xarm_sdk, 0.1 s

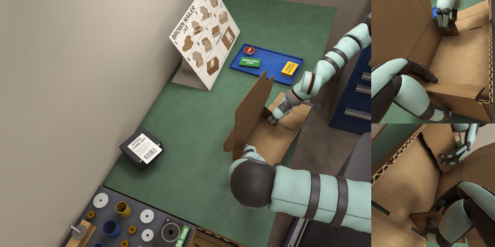R 442 -114 34, 34 -6 -94, 32 95 6, 0, tips 12 27 91, 17 39 89, 6 41 54. L 423 80 42, -14 -16 -98, -67 74 -2, 53, tips 13 -9 104, 18 -66 105, 4 -81 105. Base. Camera 247 565 996, 41 -43 -81, -83 -54 -13
right.set_servo_cartesian([441.6, -114.3, 33.6, 176.3, 20.0, 160.0])
right.set_gripper_position(1)
right.move_thumb(12.3, 27.0, 90.7)
right.move_index(16.8, 38.7, 89.3)
right.move_middle(5.7, 40.9, 54.1)
left.set_servo_cartesian([423.5, 80.4, 41.9, -178.6, -12.1, -138.0])
left.set_gripper_position(555)
left.move_thumb(12.6, -8.7, 104.3)
left.move_index(17.8, -66.5, 104.9)
left.move_middle(3.7, -81.3, 105.3)
base.move(0.0, 0.0, 0.0)

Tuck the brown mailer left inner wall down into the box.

right.set_servo_cartesian([442.5, -115.3, 26.6, 175.9, 19.6, 159.8])
right.set_gripper_position(0)
right.move_thumb(16.9, 46.2, 79.8)
right.move_index(19.8, 28.3, 80.4)
right.move_middle(5.7, 39.2, 54.4)
left.set_servo_cartesian([427.7, 80.5, 39.0, -178.2, -10.0, -142.2])
left.set_gripper_position(552)
left.move_thumb(12.6, -7.2, 104.7)
left.move_index(17.8, -63.3, 104.9)
left.move_middle(3.1, -81.1, 105.4)
base.move(0.0, -0.1, 0.0)
